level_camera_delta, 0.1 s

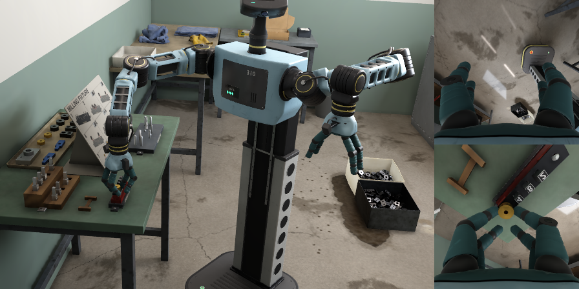R -276 794 1361, 0 100 0, 76 1 65, 21, tips 19 -19 132, 19 18 132, -19 15 131, -19 -15 131. L 344 549 1147, 0 100 0, -76 0 64, 112, tips 19 66 131, 19 -66 131, -19 -66 131, -19 66 131. Base. Camera 867, 2 41 91, 100 -5 0

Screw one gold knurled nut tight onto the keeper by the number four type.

R492501496500559500482t500520490i500469483m500472484r500528484 B500500500
